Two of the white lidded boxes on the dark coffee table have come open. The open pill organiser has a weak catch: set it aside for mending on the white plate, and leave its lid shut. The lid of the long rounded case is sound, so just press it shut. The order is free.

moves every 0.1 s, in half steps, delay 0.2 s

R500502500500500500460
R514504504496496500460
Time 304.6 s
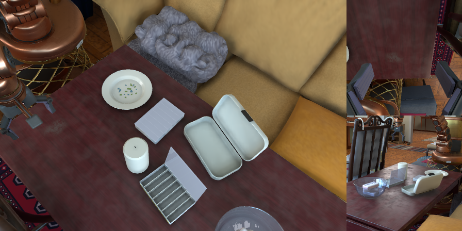C559 R416651332500600500435500424096e392571383

R533506510492488499460
R558506522486480498460
R579508531482474498460
R593506536480472498460
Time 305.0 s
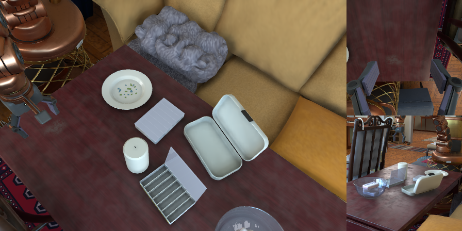C559 R423652335501600494441496419074e395570387

R596510539482474498460
R596512539484476498460
R599512537484478498460
R598514539486480496463
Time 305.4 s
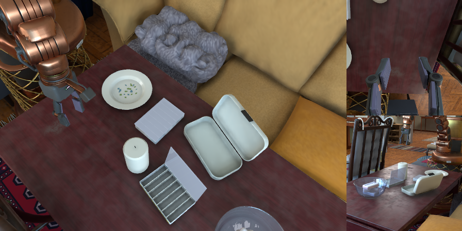C559 R444653343503598481458484411037e407568397

R599514537486480496500
R598512539486480496500
R600512539486480496500
R598512539486480498500
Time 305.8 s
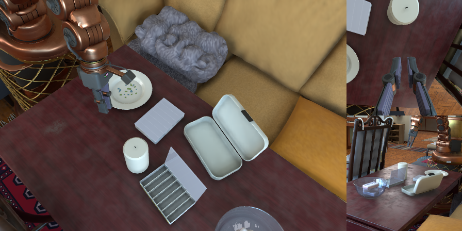C559 R465655352508595471471475408001e421570407

R598512539486478498500
R600510539486478496500
R600510539486480496500
R598510539486480496500
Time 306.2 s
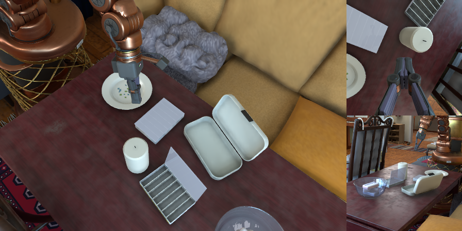C559 R486657361513592463485465407000e435574416

R598512541486480496500
R598510539486480496500
R600510539486480496500
R598514539486480498500
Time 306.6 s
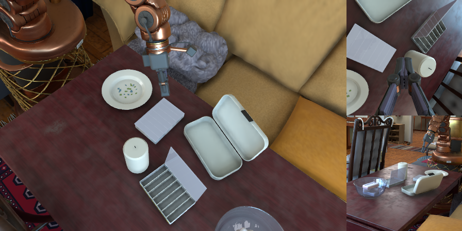C559 R507658370520588456498456410000e448580425

R600516539486480498500
R601514537486478496500
R601516535486478496500
R601518535484478496500
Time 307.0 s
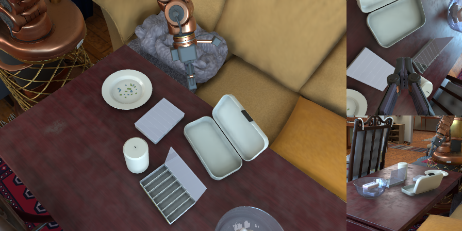C559 R526660377526584452509448415000e457587430

R601520535487480495500
R599522533486480496500
R599526531486480496500e553574514
R594532526487480495500e554570520
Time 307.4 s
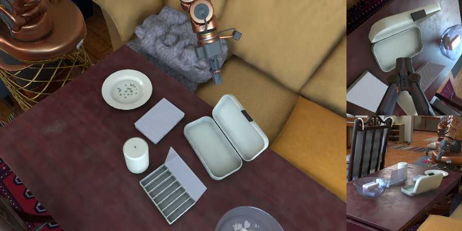C559 R550664386535578448522439424000e471604434

R581538517489484495500e552570522
R568540507490486497500e544574521
R546540499e533570512
R527534491494496497500
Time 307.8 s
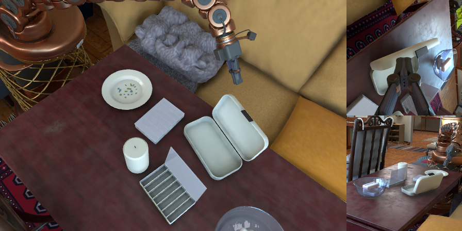C559 R568671391542574447531434432000e483622438

R513520489
hold
hold
hold
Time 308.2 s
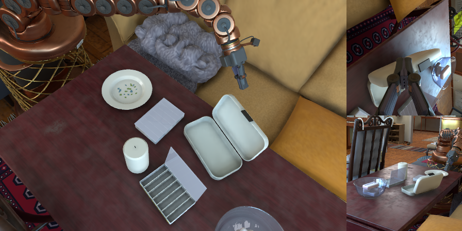C559 R571675391543572446531432434000e486630438

hold
hold
R498504496
R499506494
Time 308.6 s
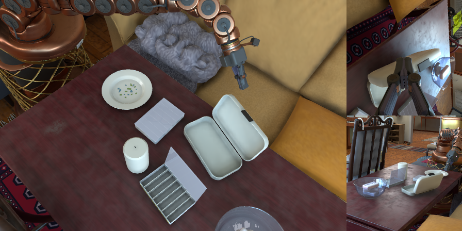C559 R571675390544572446531432434000e486629438

hold
hold
hold
R500526496502500500500
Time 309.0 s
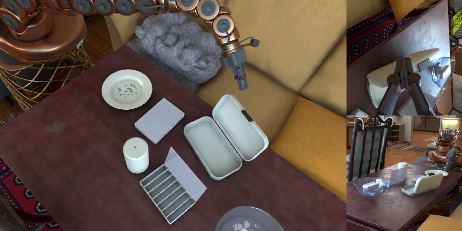C559 R571675390544572446531431434000e486629438

R503548494
R505566494502500502500
R503570494504500502500
R499562492
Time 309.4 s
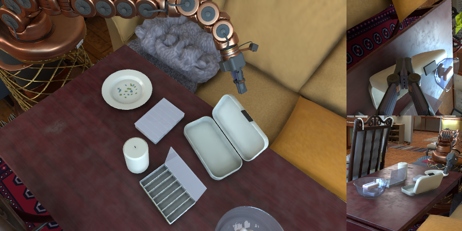C559 R572684389543573447532433433000e487635437

R493548489502500500500
R481520486
R468490478e476436479
R455468473e468416478
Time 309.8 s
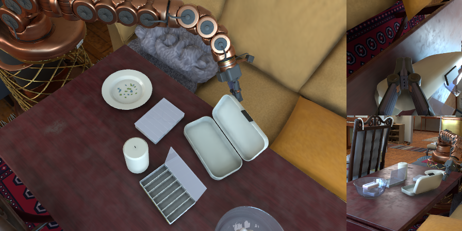C559 R570693388543574448532434432000e486638435

R449466470502498502500e466414482
R441466467506500505500
R436476461511500507500
R430492456515500510500
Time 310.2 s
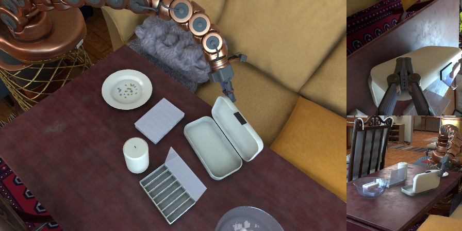C559 R560685382543574448532434432000e478620431

R435500455519498510500
R441518447521498512500
R454522441521500512500
R465534436519500510500
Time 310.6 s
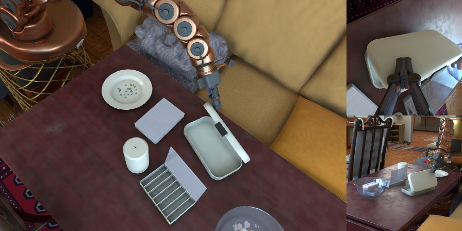C559 R545685372538583458537445425000e471611420

R473540435517498508500
R479550437515498508500
R482550442511500507500
R485550452506500503500
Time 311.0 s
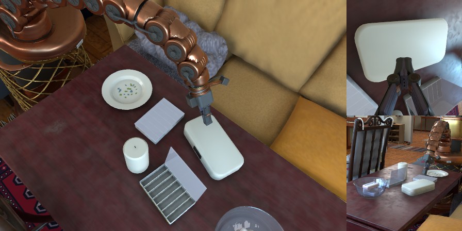C559 R539693358532590470541458419000e469619406

R486552464
R490538477
R497528492500500500500
R498516498
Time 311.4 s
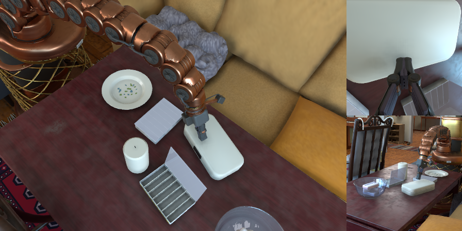C559 R536702351531591472542461418000e469628399

hold
hold
hold
R496484498500500500534
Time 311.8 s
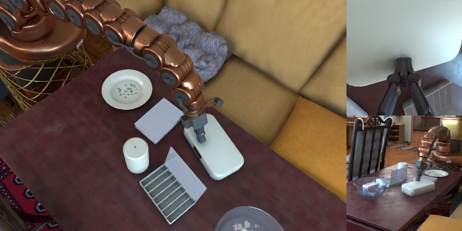C559 R536704351531591472542461418000e469629399

R489458493
R478434482502498504500
R467424468501494506500
R457422453501492506500
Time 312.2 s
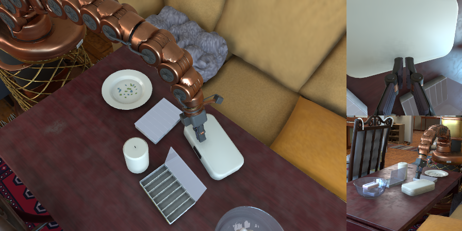C559 R533695349530591472543461418012e467623398

R450426444501492508500
R442442437501494510500
R435456433501492510500
R430474426501492510500
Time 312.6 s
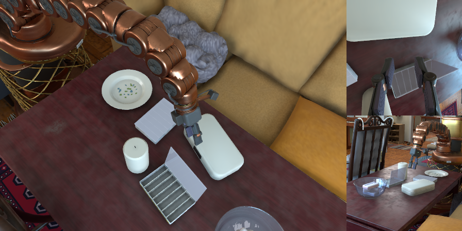C559 R523679339527593474549464421034e460614392

R426492426501492510500e467514452
R429516428499492508500e471518455
R435534431499494506500
R448562442499496506500
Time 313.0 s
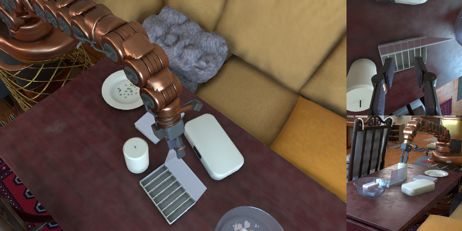C559 R508676323523594476556467424034e452616381

R465584456499496506500
R481596470500496504500
R492594479500498502500
R499574490
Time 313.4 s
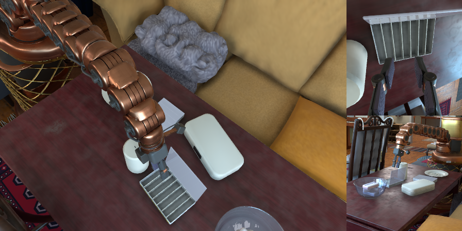C559 R499692313519595477560470426034e449627373

R501554494500500500500
R502526498
R502510498
hold
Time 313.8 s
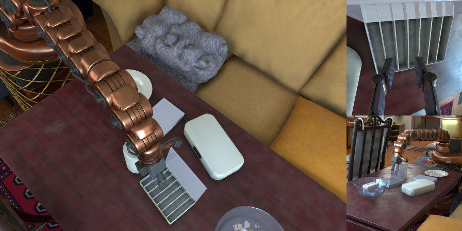C559 R499704312519596477560470426034e450636371

hold
hold
hold
R500502502
R502502504
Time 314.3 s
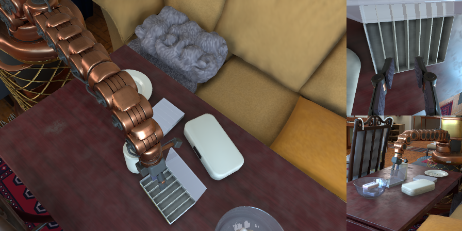C559 R499704312519595477560470426034e450636372

hold
hold
hold
R500518498
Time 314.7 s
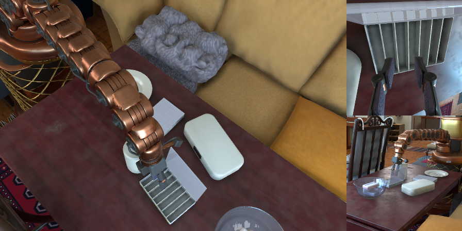C559 R499703312519595477560470426034e450635372

R500534496
R501538494
R503530494
R503526494
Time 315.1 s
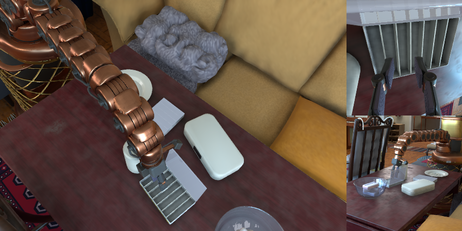C559 R499708312519595477560470426034e450638372

R505526494
R505522492500500500500
R503520494
hold
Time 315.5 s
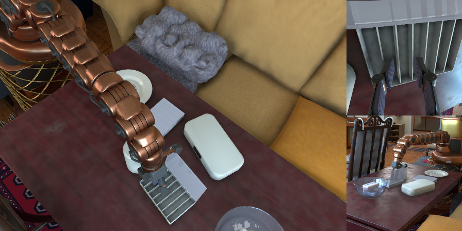C559 R501713310519595477560470426034e451648370

R500504498
R500504498500500500466
hold
hold
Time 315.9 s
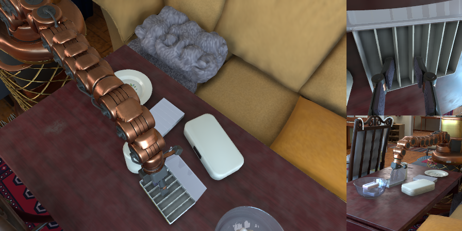C559 R500715310519596477560470426034e451651370

hold
hold
hold
hold
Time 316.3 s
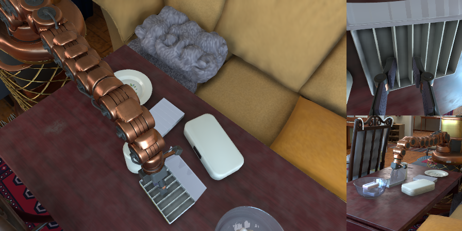C559 R500715310519595477560470426028e450651370

hold
R500500500
R500490500
R498480502e498458502
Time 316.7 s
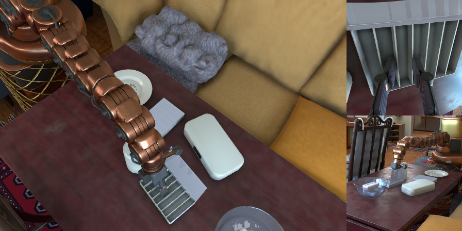C559 R501715310519595477560470426027e451651370

R498474504
R498474504
R498488502
hold
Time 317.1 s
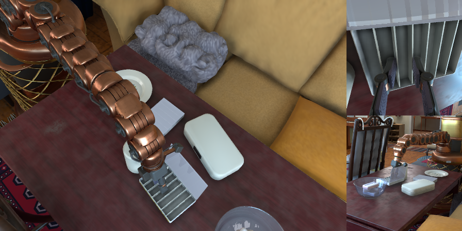C559 R500710311519595477560470426027e450643370

hold
hold
R506484505498500498500
R517464512
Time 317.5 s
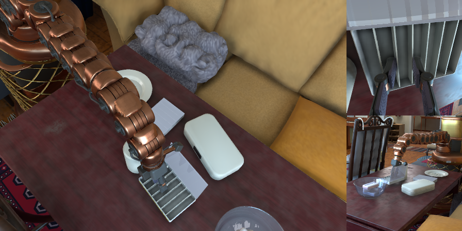C559 R500709311519596477560470426027e450643370

R537450526496500496500
R554456538494500495500
R559458551495500493500
R555464552495500493500
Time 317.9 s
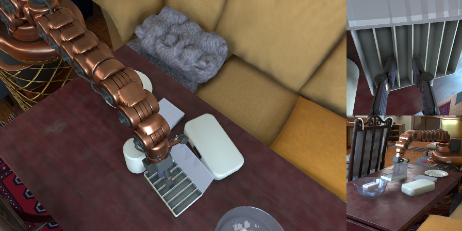C559 R507699316521594474559467427027e454634375

R528476555e517440550
R510484557498500498500e510436555
R499484562e502438557
R488488569e494440558
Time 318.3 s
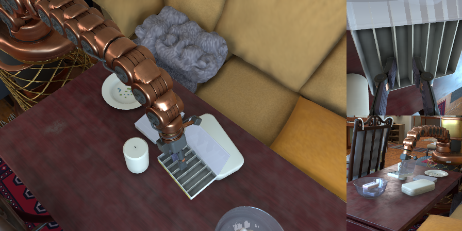C559 R515693328525592471558462428027e457622386

R476492576e484442559
R469496579504500504500e473440547
R465498579
R458500576506500505500
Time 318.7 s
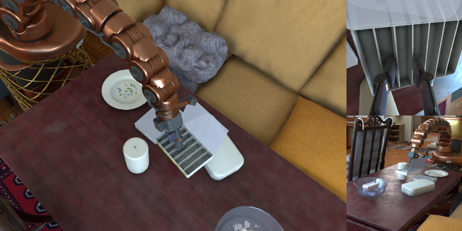C559 R511691345525592471558462428027e453609398

R451498579506500505500
R445500583506500505500
R443502584506500505500
R441504582505500507500
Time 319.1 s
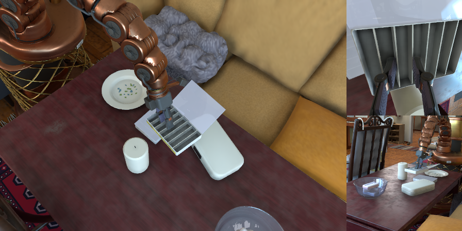C559 R501690364523593473559464428027e445597405

R439506582507500507500
R437506582
R437508580
R433510577506502505500
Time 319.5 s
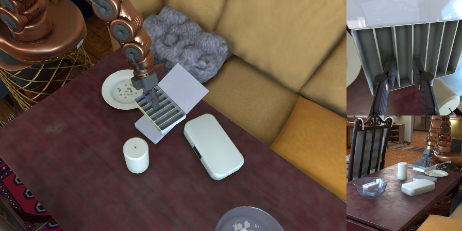C559 R488691383521594475560467427027e438588416

R431514575
R428518573
R428522571
R427524564
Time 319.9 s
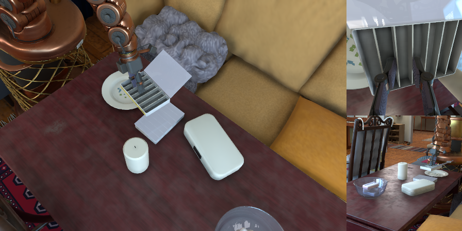C559 R476693399521595476560468426027e434584426

R431530559
R445532546
R465536528
R483540510
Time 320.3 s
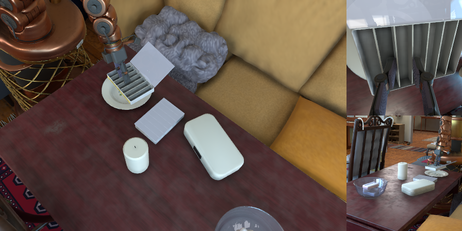C559 R459698414520595476560469426027e429584443

R494540499
R500534498500500500500
R500526498
R498520498
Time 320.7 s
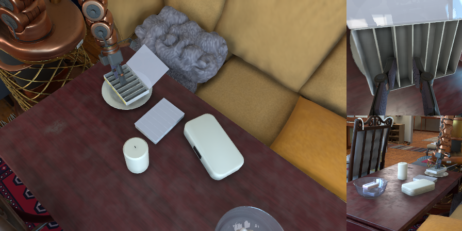C559 R457706416519595477560470426027e434590444

hold
hold
R500502498500500500510
R500504498500500500507
